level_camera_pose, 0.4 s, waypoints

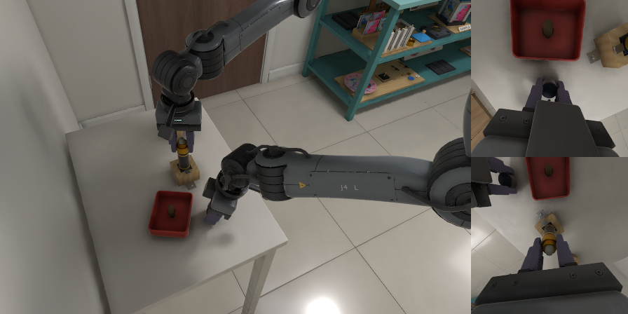R -93 609 538, 0 100 0, -100 0 -2, 29. L -15 705 411, -29 96 5, 18 1 98, 28. Base. Camera 726, 4 77 64, 100 -6 0
R477652384500600500400500498029 L496676353471596505518501598028 B500500500

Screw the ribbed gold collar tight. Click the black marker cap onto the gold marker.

R477652385500600500400500496050 L496676353471596505518501598000
